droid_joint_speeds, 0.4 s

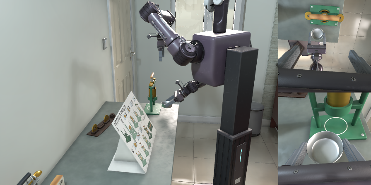R joints 66 31 -125 107 18 -34 -108, 420 66 78, 52 63 -58, 77 -64 0, 77. L joints 136 17 -121 96 -71 42 31, 482 73 397, 0 0 -100, 73 -68 0, 110. Torso joints 852. Base. Camera -939 1109 809, 80 -48 -36, -52 -85 -3

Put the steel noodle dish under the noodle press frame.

[0.03, 0.06, -0.06, -0.14, 0.06, 0.15, 0.06, 0.39, 0.00, 0.00, 0.00, 0.01, 0.00, 0.00, 0.00, 0.00, 0.000, 0.000, 0.000, 0.000]
